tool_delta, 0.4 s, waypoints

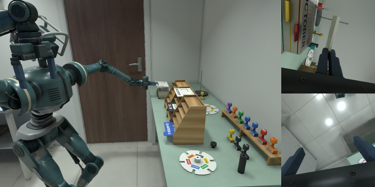R -345 147 590, 0 100 0, 33 0 94, 110. L 120 462 1549, 99 10 -2, 10 -99 0, 4. Base. Camera 594, -1 33 94, 100 4 0

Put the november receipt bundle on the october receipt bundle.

R500500500 L545489523501501500496 B500500500
